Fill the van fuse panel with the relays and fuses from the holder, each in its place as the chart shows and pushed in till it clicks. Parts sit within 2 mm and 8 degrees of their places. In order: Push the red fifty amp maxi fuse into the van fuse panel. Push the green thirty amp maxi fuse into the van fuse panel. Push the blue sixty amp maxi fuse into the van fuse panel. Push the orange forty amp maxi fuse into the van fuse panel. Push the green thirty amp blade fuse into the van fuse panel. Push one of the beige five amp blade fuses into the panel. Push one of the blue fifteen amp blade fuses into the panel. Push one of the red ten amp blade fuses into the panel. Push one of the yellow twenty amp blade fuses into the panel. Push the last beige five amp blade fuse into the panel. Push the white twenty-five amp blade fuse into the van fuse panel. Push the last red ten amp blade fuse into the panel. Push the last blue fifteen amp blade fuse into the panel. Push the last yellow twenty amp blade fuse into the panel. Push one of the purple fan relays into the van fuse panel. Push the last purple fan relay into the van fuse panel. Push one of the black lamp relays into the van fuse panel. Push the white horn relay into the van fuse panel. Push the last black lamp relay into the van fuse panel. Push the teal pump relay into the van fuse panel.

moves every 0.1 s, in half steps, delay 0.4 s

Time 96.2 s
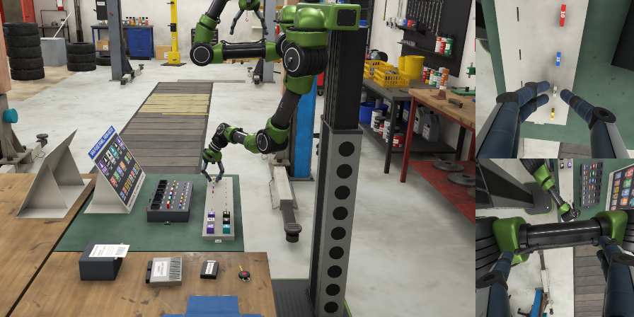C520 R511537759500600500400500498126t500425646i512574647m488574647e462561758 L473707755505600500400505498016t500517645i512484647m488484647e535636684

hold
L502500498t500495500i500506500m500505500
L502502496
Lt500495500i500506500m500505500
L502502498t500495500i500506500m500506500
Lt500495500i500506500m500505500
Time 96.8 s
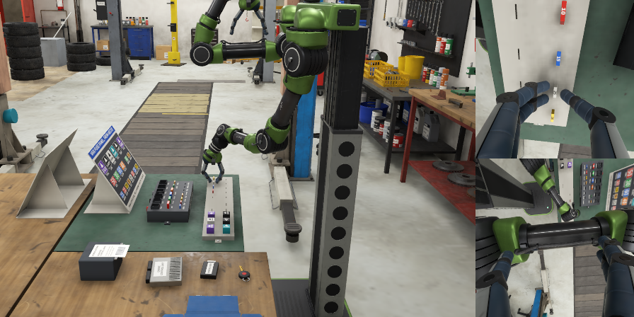C520 R511537760500600500400500498126t500425646i512574647m488574647e462561758 L473707756505600500400505498016t500517645i512484647m488484647e535636685

L500496498t500495500i500506500m500506500
L498480492t500498499i500503499m500502499
L492462484t500493496i500506496m500506497
L475448457t500488493i500510494m500509495
L458444429t500487493i500510495m500510495
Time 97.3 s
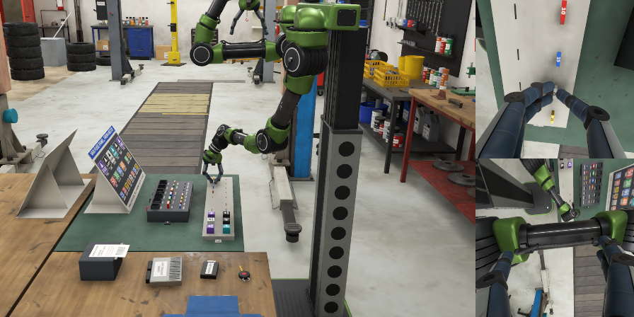C520 R511537760500600500400500498126t500425646i512574647m488574647e462561758 L473708756505600500400505498002t500510646i512492648m488491647e535636685

L442452403
L432460390t500488495
L429470382
L429476382
L429482382
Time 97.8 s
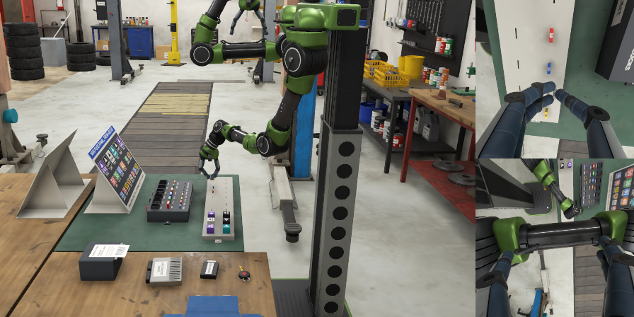C520 R511537760500600500400500498126t500425646i512574647m488574647e462561758 L468700749505600500400505498000t500509644i512493647m488492646e535637681

L431488384
L434492393
L444496407
L458504427
L469510447
